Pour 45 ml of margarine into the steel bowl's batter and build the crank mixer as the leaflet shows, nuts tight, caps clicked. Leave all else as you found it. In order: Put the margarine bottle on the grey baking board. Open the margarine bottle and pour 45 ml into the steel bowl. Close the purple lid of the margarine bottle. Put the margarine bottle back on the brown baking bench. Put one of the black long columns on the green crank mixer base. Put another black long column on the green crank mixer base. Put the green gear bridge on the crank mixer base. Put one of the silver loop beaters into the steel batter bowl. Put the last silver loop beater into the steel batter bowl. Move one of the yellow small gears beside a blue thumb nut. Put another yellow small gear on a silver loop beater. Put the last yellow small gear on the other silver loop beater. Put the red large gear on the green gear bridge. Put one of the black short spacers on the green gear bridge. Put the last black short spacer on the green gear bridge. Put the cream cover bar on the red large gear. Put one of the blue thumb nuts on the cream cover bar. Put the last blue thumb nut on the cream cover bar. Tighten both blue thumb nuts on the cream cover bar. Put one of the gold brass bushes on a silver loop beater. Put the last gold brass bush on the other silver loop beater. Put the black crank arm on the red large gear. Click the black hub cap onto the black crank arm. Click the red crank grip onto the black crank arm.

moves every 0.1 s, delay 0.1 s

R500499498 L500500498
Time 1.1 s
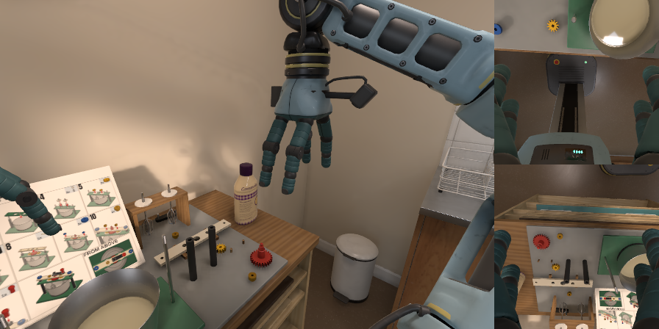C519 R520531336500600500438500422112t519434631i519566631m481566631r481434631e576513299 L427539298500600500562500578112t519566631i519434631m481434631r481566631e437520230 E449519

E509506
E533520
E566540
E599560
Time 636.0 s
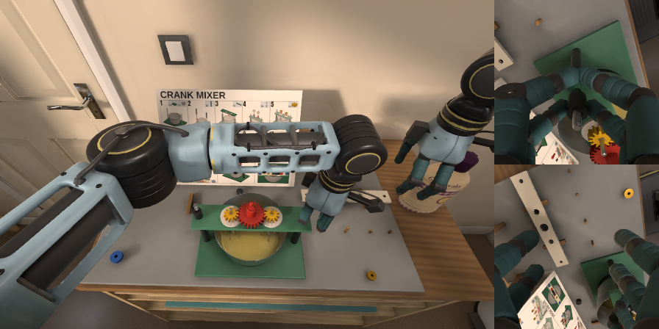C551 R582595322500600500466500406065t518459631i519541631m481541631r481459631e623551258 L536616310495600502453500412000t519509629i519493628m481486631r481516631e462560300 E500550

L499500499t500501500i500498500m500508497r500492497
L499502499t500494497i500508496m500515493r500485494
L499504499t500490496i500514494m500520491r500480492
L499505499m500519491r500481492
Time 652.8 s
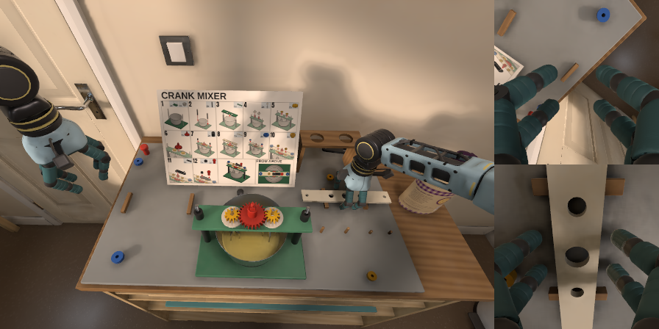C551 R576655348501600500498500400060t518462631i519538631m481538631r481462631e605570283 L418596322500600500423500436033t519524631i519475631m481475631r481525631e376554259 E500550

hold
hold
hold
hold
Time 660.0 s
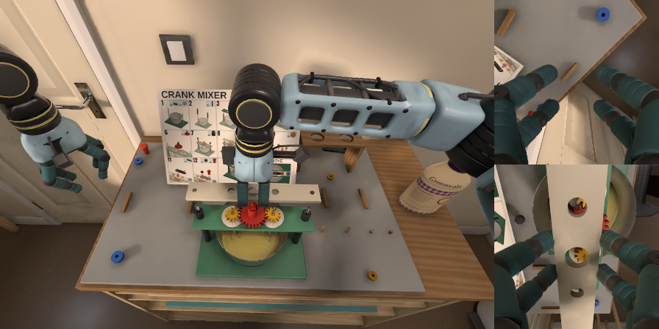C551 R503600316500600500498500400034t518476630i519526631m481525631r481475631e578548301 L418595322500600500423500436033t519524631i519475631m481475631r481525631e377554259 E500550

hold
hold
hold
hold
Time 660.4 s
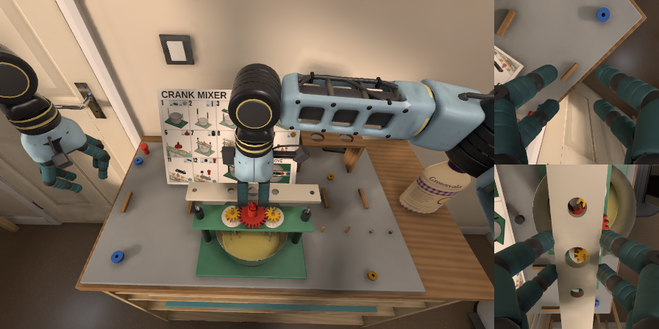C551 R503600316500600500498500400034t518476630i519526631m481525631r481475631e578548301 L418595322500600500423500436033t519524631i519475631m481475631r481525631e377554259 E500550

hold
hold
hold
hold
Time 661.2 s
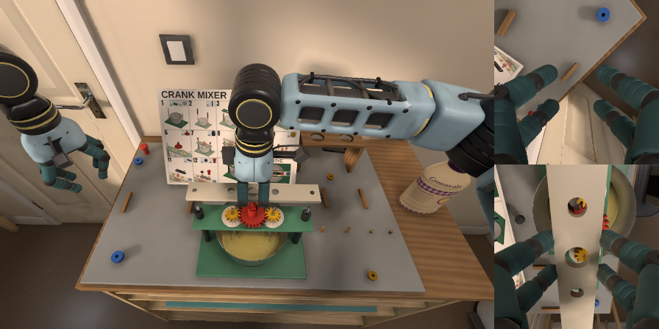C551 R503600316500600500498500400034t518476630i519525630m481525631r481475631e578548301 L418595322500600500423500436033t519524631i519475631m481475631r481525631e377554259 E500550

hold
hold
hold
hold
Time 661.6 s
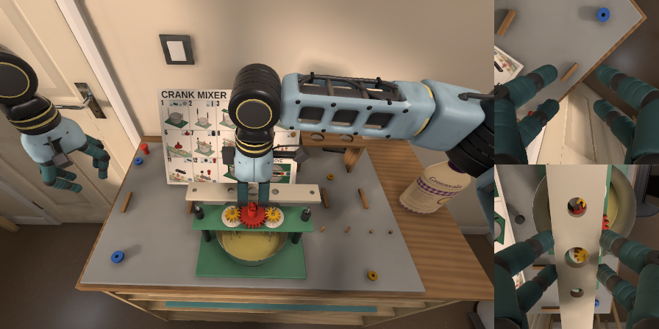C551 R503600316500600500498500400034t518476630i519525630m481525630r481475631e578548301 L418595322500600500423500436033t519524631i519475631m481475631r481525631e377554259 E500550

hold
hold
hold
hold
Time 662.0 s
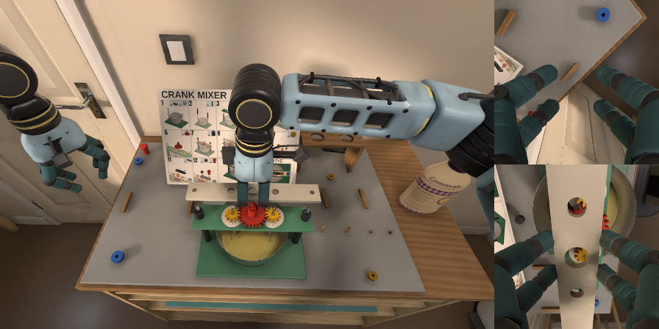C551 R503600316500600500498500400034t518476630i519525630m481525630r481475631e578548301 L418595322500600500423500436033t519524631i519475631m481475631r481525631e377554259 E500550

hold
hold
hold
hold
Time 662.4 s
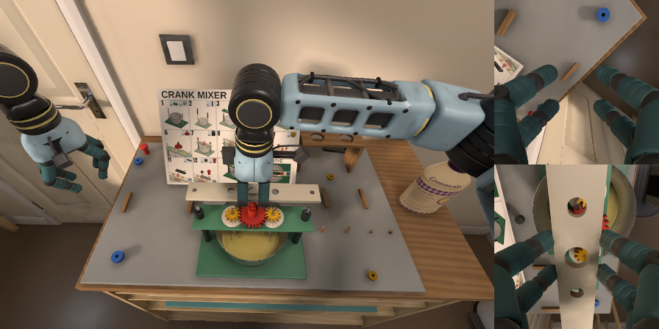C551 R503600316500600500498500400034t518476630i519525630m481525630r481475631e578548301 L418595322500600500423500436033t519524631i519475631m481475631r481525631e377554259 E500550

hold
hold
hold
hold
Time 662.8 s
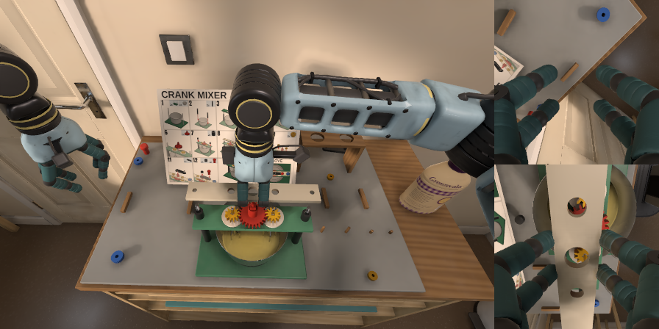C551 R503600316500600500498500400034t518476630i519525630m481525630r481475631e578548301 L418595322500600500423500436033t519524631i519475631m481475631r481525631e377554259 E500550

hold
hold
hold
hold
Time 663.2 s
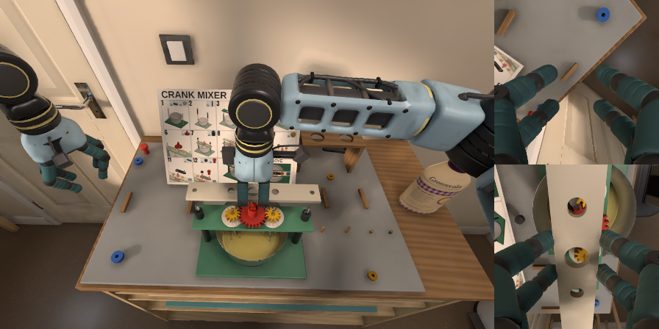C551 R503600316500600500498500400034t518476630i519525630m481525630r481475631e578548301 L418595322500600500423500436033t519524631i519475631m481475631r481525631e377554259 E500550

hold
hold
hold
hold
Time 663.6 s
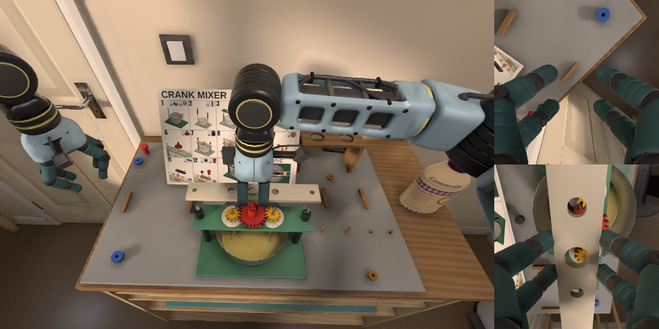C551 R503600316500600500498500400034t518476630i519525630m481525630r481475631e578548301 L418595322500600500423500436033t519524631i519475631m481475631r481525631e377554259 E500550

hold
hold
hold
hold
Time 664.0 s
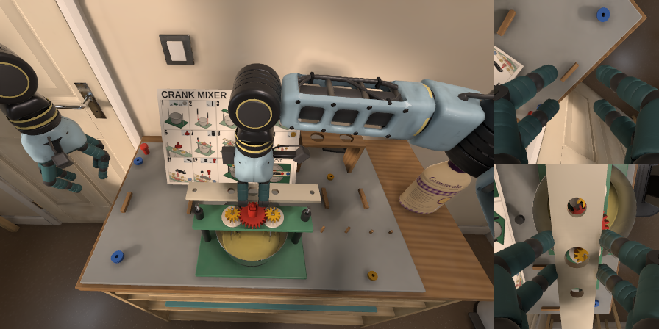C551 R503600316500600500498500400034t518476630i519525630m481525630r481475631e578548301 L418595322500600500423500436033t519524631i519475631m481475631r481525631e377554259 E500550

hold
hold
hold
hold
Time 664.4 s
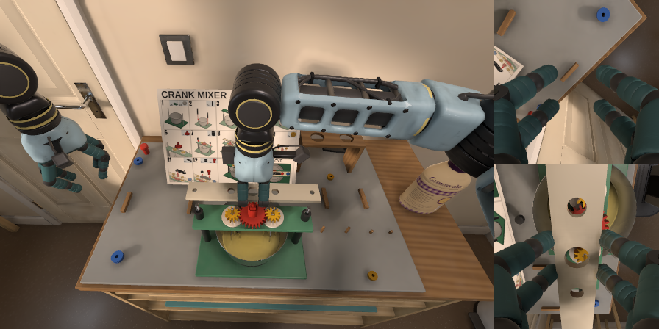C551 R503600316500600500498500400034t518476630i519525630m481525630r481475631e578548301 L418595322500600500423500436033t519524631i519475631m481475631r481525631e377554259 E500550

hold
hold
hold
hold
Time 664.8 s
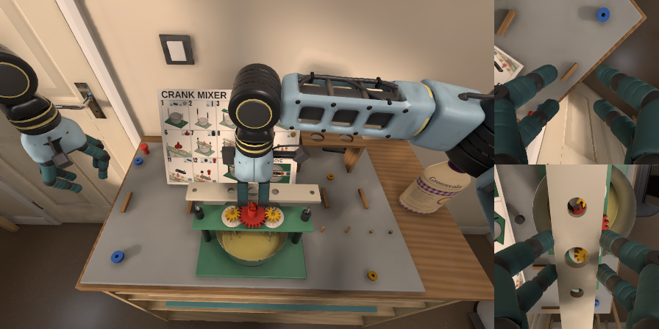C551 R503600316500600500498500400034t518476630i519525630m481525630r481475631e578548301 L418595322500600500423500436033t519524631i519475631m481475631r481525631e377554259 E500550

hold
R500500498
R500502497
R501504496
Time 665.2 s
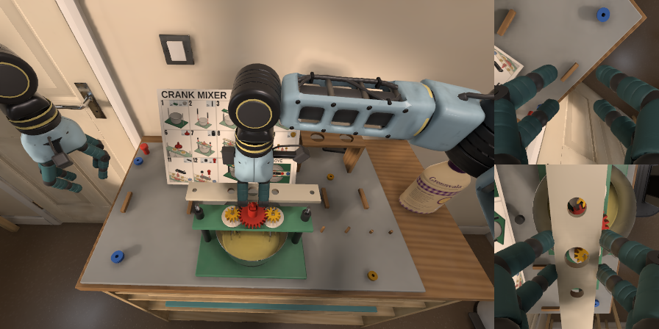C551 R502601316500600500498500400034t518476630i519525630m481525630r481475631e578548301 L418595322500600500423500436033t519524631i519475631m481475631r481525631e377554259 E500550

R501505496499501500500
R501505496
R501505496
R501505496
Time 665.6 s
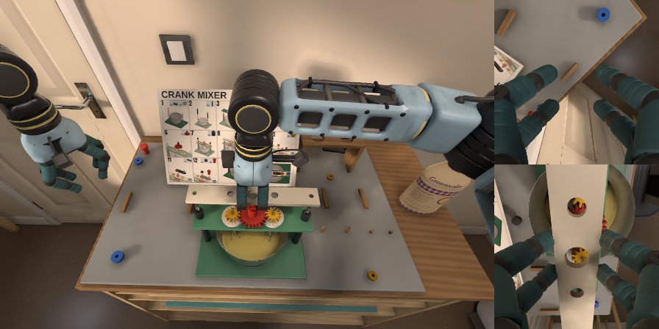C551 R502603315500600499497499400034t518476630i519525630m481525630r481475631e578549301 L418595322500600500423500436033t519524631i519475631m481475631r481525631e377554259 E500550

R501505496
R501505496
R501505496
R501505496499500500500
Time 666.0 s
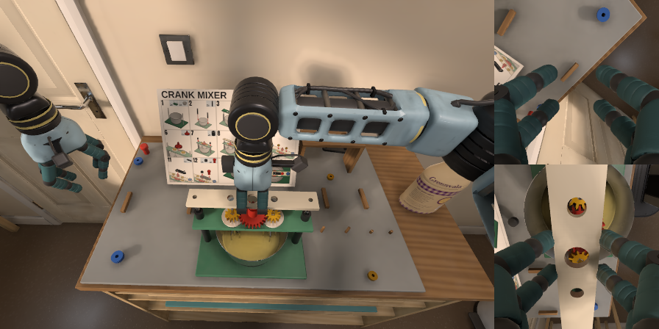C551 R502605314500600500497500400034t518476630i519525630m481525630r481475631e578550301 L418595322500600500423500436033t519524631i519475631m481475631r481525631e377554259 E500550

R501505496
R501505497
R501505498
R501506499
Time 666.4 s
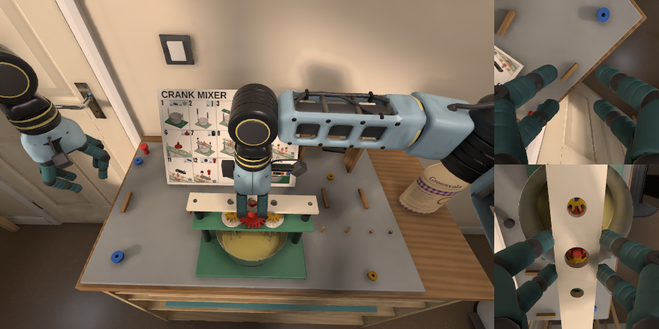C551 R502607313500600499497499400034t518476630i519525630m481525630r481475631e578552301 L418595322500600500423500436033t519524631i519475631m481475631r481525631e377554259 E500550

R501506499
R501506499
R501506499
R501506499
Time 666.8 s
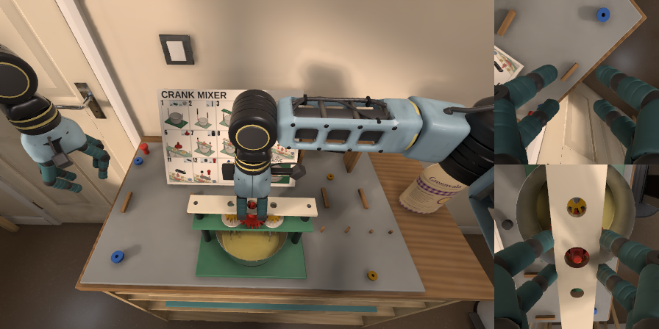C551 R502610313500600499498499400034t518475630i519525630m481525630r481475631e578553301 L418595322500600500423500436033t519524631i519475631m481475631r481525631e377554259 E500550

R501505499
R501506499e499498501
R501498499e498501500
hold
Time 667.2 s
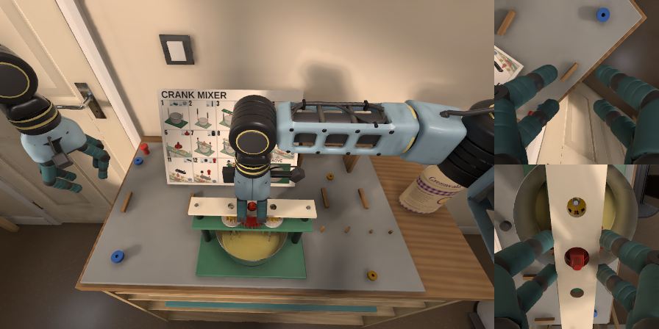C551 R502611313501600499498499400034t518475630i519525630m481525630r481475631e577553301 L418595322500600500423500436033t519524631i519475631m481475631r481525631e377554259 E500550

hold
hold
hold
hold
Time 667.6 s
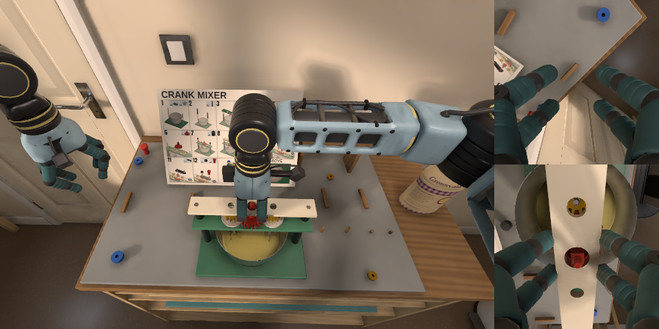C551 R502610313501600499498499400034t518475630i519525630m481525630r481475631e578553301 L418595322500600500423500436033t519524631i519475631m481475631r481525631e377554259 E500550

hold
hold
hold
hold
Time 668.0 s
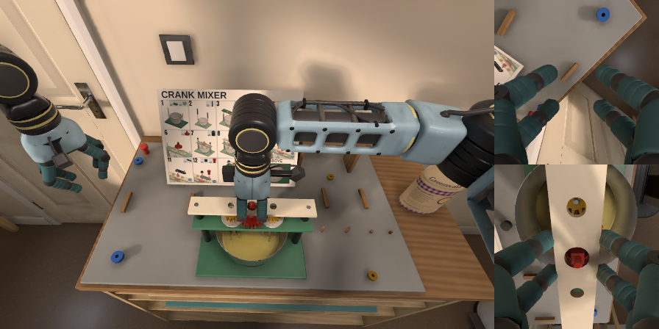C551 R502610313501600499498499400034t518475630i519525630m481525630r481475631e578553301 L418595322500600500423500436033t519524631i519475631m481475631r481525631e377554259 E500550

Rt500518495i500469487r500531486
hold
hold
hold
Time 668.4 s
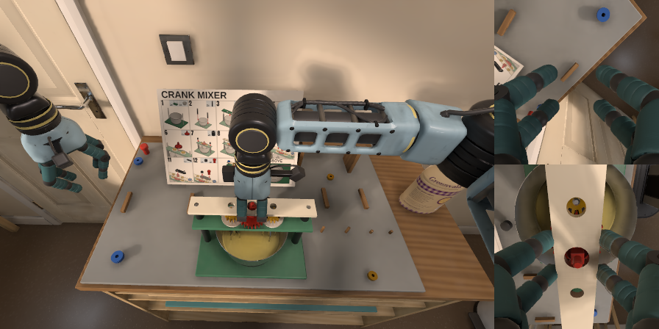C551 R502610313501600499497499400034t518475630i519525630m481525630r481475631e578553301 L418595322500600500423500436033t519524631i519475631m481475631r481525631e377554259 E500550

hold
hold
hold
hold
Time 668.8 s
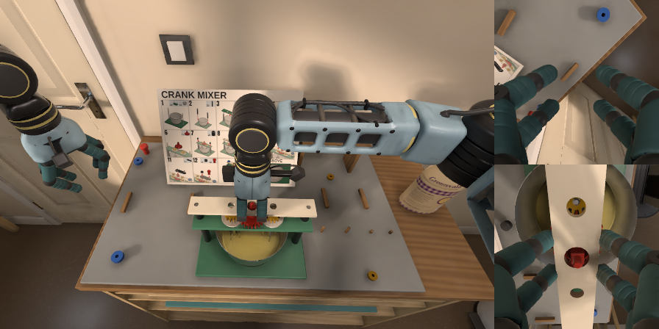C551 R502610313501600499497499400034t518475631i519525630m481525630r481475631e578553301 L418595322500600500423500436033t519524631i519475631m481475631r481525631e377554259 E500550

hold
hold
hold
hold
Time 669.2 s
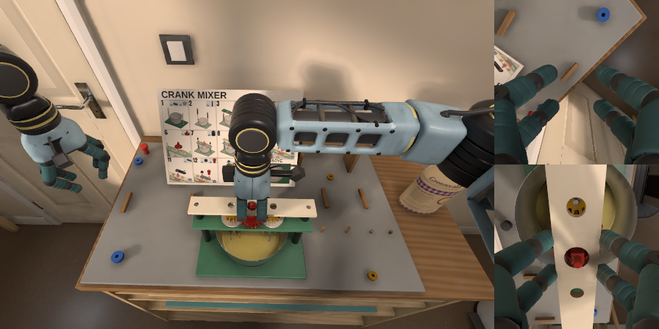C551 R502610313501600499497499400034t518475631i519525630m481525630r481475631e578553301 L418595322500600500423500436033t519524631i519475631m481475631r481525631e377554259 E500550

hold
hold
hold
hold
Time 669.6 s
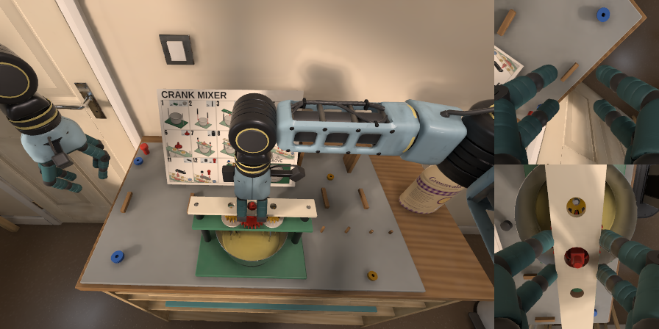C551 R502610313501600499497499400034t518475631i519525630m481525630r481475631e578553301 L418595322500600500423500436033t519524631i519475631m481475631r481525631e377554259 E500550

hold
hold
hold
hold
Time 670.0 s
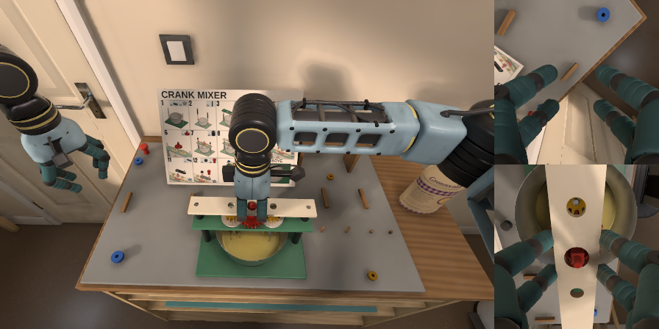C551 R502610313501600499497499400034t518475631i519525630m481525630r481475631e578553301 L418595322500600500423500436033t519524631i519475631m481475631r481525631e377554259 E500550

hold
hold
hold
hold
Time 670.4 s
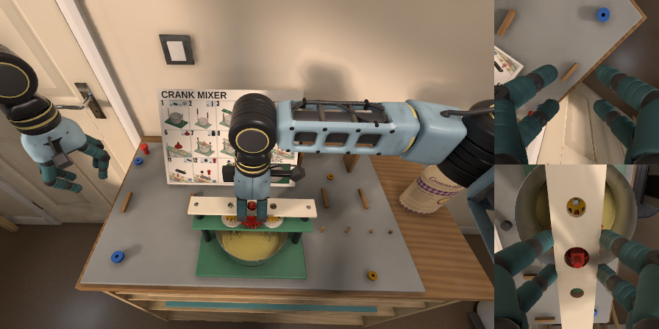C551 R502610313501600499497499400034t518475631i519525630m481525630r481475631e578553301 L418595322500600500423500436033t519524631i519475631m481475631r481525631e377554259 E500550

hold
hold
hold
hold
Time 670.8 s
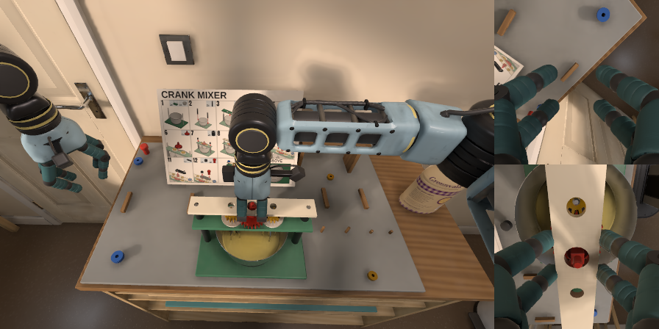C551 R502610313501600499497499400034t518475631i519525630m481525630r481475631e578553301 L418595322500600500423500436033t519524631i519475631m481475631r481525631e377554259 E500550

hold
hold
hold
hold
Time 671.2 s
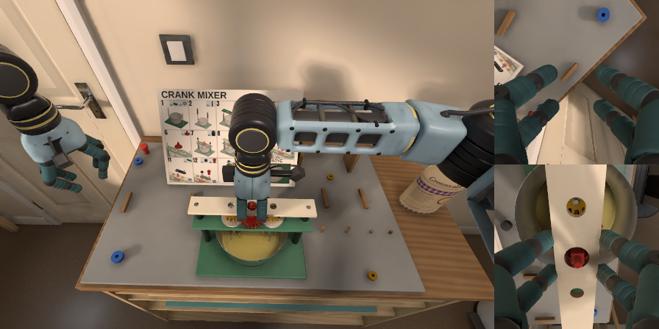C551 R502610313501600499497499400034t518475631i519525630m481525630r481475631e578553301 L418595322500600500423500436033t519524631i519475631m481475631r481525631e377554259 E500550

hold
hold
hold
hold
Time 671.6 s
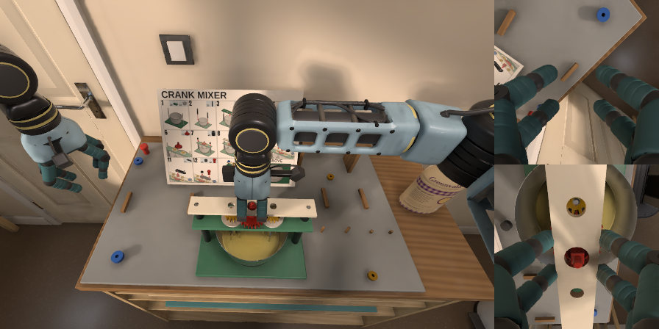C551 R502610313501600499497499400034t518475631i519525630m481525630r481475631e578553301 L418595322500600500423500436033t519524631i519475631m481475631r481525631e377554259 E500550

hold
hold
hold
hold
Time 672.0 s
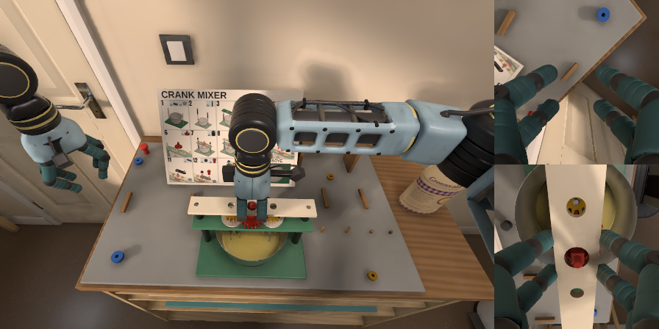C551 R502610313501600499497499400034t518475631i519525630m481525630r481475631e578553301 L418595322500600500423500436033t519524631i519475631m481475631r481525631e377554259 E500550

hold
hold
hold
hold
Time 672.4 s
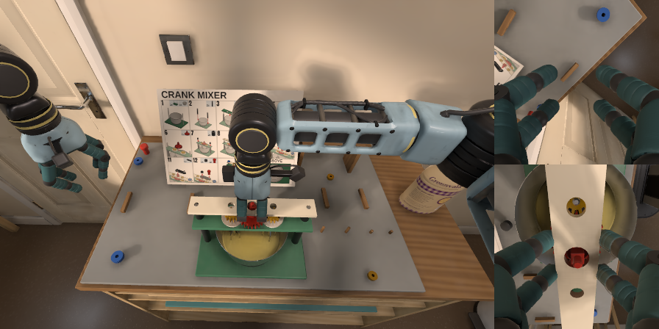C551 R502610313501600499497499400034t518475631i519525630m481525630r481475631e578553301 L418595322500600500423500436033t519524631i519475631m481475631r481525631e377554259 E500550

hold
hold
hold
hold
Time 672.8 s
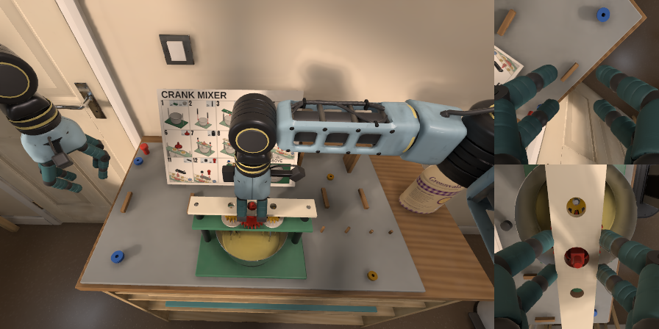C551 R502610313501600499497499400034t518475631i519525630m481525630r481475631e578553301 L418595322500600500423500436033t519524631i519475631m481475631r481525631e377554259 E500550

hold
hold
hold
hold
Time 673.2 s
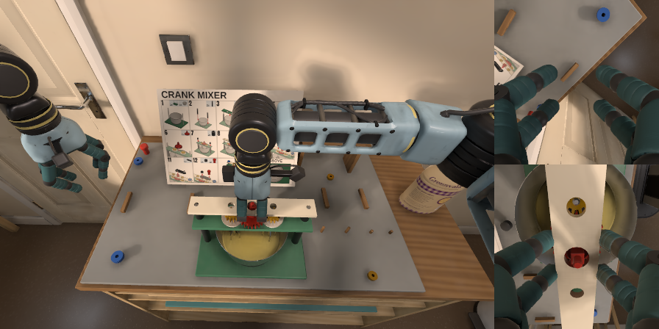C551 R502610313501600499497499400034t518475631i519525630m481525630r481475631e578553301 L418595322500600500423500436033t519524631i519475631m481475631r481525631e377554259 E500550

hold
hold
hold
hold
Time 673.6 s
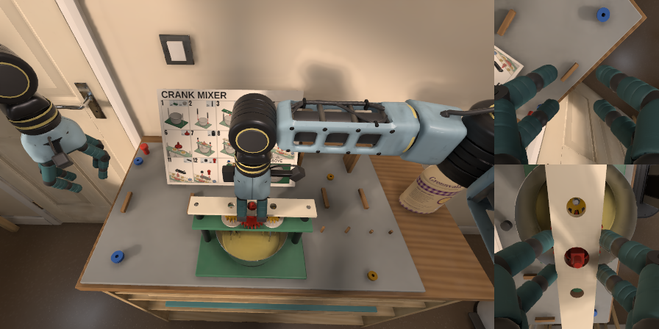C551 R502610313501600499497499400034t518475631i519525630m481525630r481475631e578553301 L418595322500600500423500436033t519524631i519475631m481475631r481525631e377554259 E500550

hold
hold
hold
hold
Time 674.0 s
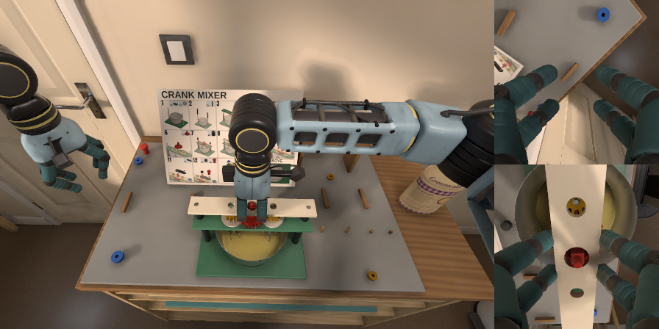C551 R502610313501600499497499400034t518475631i519525630m481525630r481475631e578553301 L418595322500600500423500436033t519524631i519475631m481475631r481525631e377554259 E500550

hold
R501500499
R501501499
R501503499
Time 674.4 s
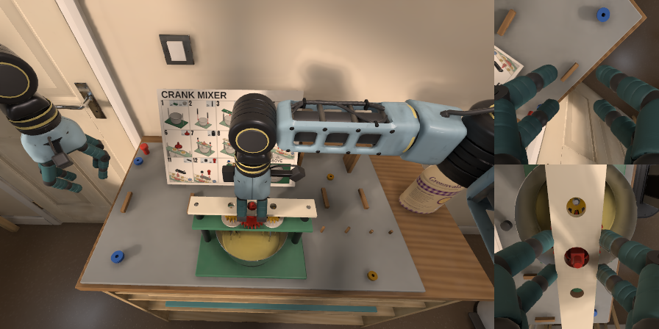C551 R502610313501600499497499400034t518475631i519525630m481525630r481475631e578554301 L418595322500600500423500436033t519524631i519475631m481475631r481525631e377554259 E500550

R501504499
R500505499
R501505499
R501505498
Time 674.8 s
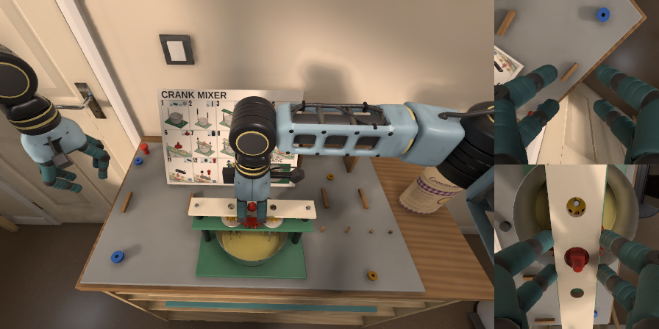C551 R502612313500600499498499400034t518475631i519525630m481525630r481475631e578554301 L418595322500600500423500436033t519524631i519475631m481475631r481525631e377554259 E500550

R501505498
R501505499
R501506499
R501499499
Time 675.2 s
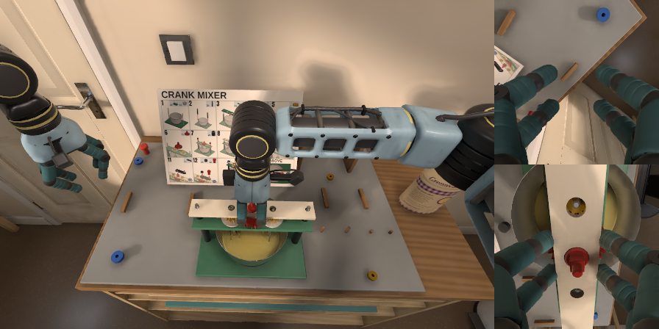C551 R502613313500600499498499400034t518475631i519525630m481525630r481475631e578555301 L418595322500600500423500436033t519524631i519475631m481475631r481525631e377554259 E500550

hold
hold
hold
hold
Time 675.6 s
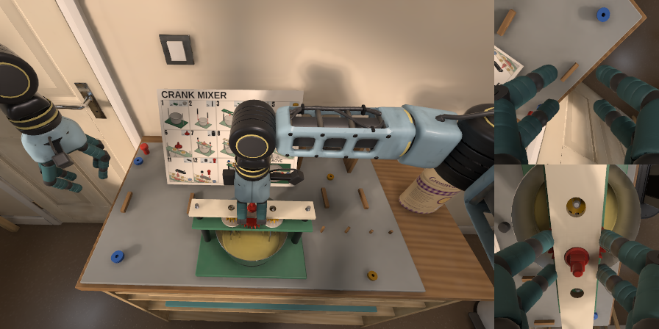C551 R502613313501600499498499400034t518475631i519525630m481525630r481475631e578555301 L418595322500600500423500436033t519524631i519475631m481475631r481525631e377554259 E500550

hold
hold
hold
hold
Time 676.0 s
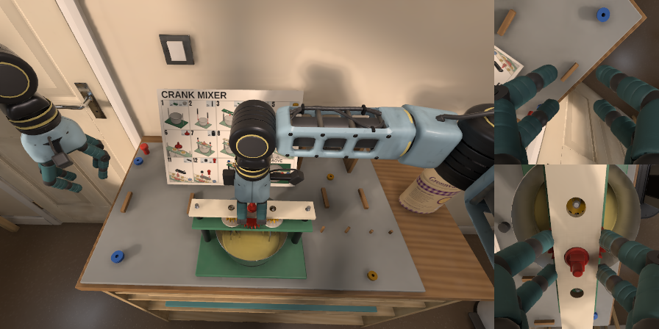C551 R502613313501600499498499400034t518475631i519525630m481525630r481475631e578555301 L418595322500600500423500436033t519524631i519475631m481475631r481525631e377554259 E500550

hold
hold
hold
hold
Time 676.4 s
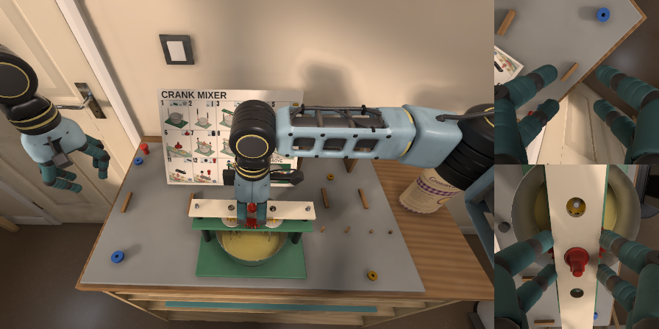C551 R502613313501600499498499400034t518475631i519525630m481525630r481475631e578555301 L418595322500600500423500436033t519524631i519475631m481475631r481525631e377554259 E500550

hold
hold
hold
hold
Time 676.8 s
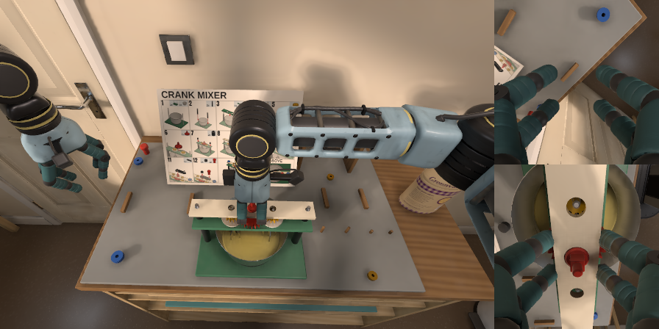C551 R502613313501600499498499400034t518475631i519525630m481525630r481475631e578555301 L418595322500600500423500436033t519524631i519475631m481475631r481525631e377554259 E500550

hold
hold
hold
hold
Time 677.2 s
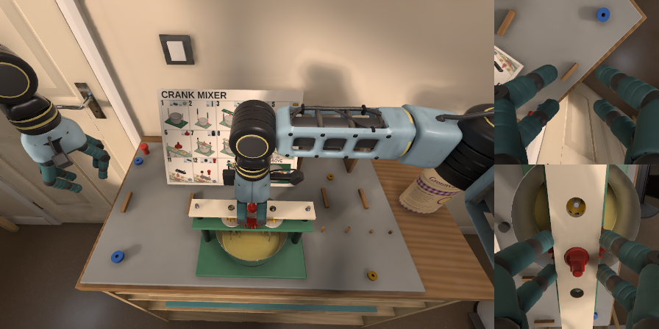C551 R502613313501600499498499400034t518475631i519525630m481525630r481475631e578555301 L418595322500600500423500436033t519524631i519475631m481475631r481525631e377554259 E500550

hold
hold
hold
hold
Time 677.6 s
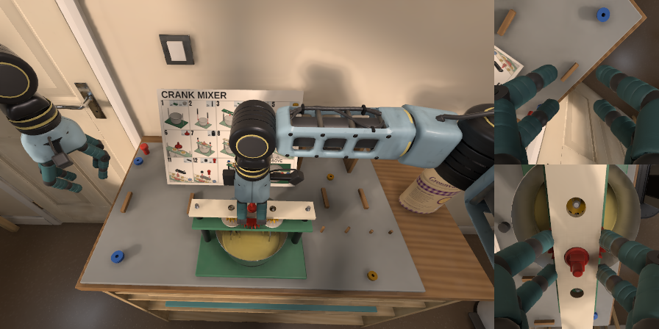C551 R502613313501600499498499400034t518475631i519525630m481525630r481475631e578555301 L418595322500600500423500436033t519524631i519475631m481475631r481525631e377554259 E500550

hold
hold
hold
hold
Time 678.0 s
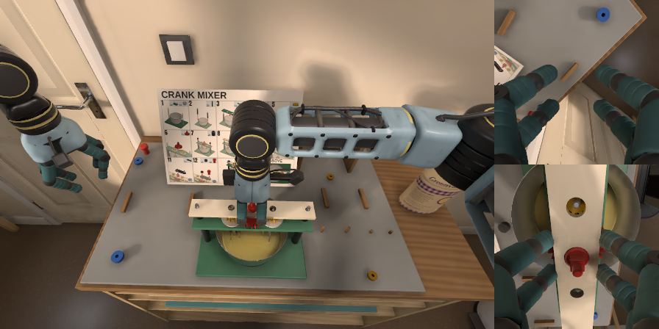C551 R502613313501600499498499400034t518475631i519525630m481525630r481475631e578555301 L418595322500600500423500436033t519524631i519475631m481475631r481525631e377554259 E500550

hold
hold
Rt500519494i500470488m500470488
hold
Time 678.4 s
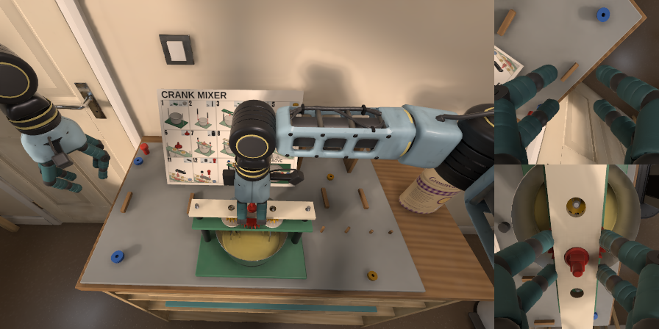C551 R502613313501600499498499400034t518475631i519525630m481525630r481475631e578555301 L418595322500600500423500436033t519524631i519475631m481475631r481525631e377554259 E500550

hold
hold
hold
hold
